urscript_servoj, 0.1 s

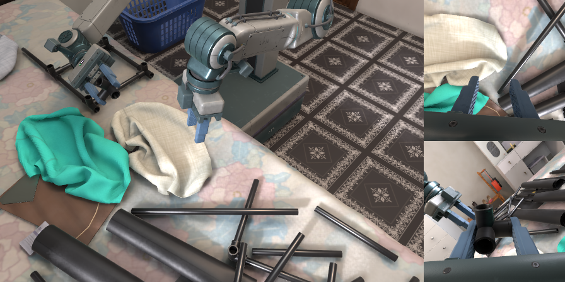R joints 35 -15 35 84 -68 106, 677 156 225, 18 98 -1, 79 -15 -59, 43. L joints 20 19 89 22 -100 -24, 602 373 207, 15 -6 -99, 42 91 1, 42. Torso joints 674. Camera 914 726 744, -45 -44 -78, -70 71 0
servoj([0.6069, -0.2697, 0.6182, 1.4692, -1.1801, 1.8583]) # right
rq_move(155) # right
servoj([0.3477, 0.3348, 1.5510, 0.3911, -1.7422, -0.4246]) # left
rq_move(158) # left
set_torso([0.674])

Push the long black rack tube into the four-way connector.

servoj([0.6088, -0.2666, 0.6088, 1.4689, -1.1908, 2.0780]) # right
rq_move(178) # right
servoj([0.3019, 0.4527, 1.4808, 0.5097, -1.6563, -0.5761]) # left
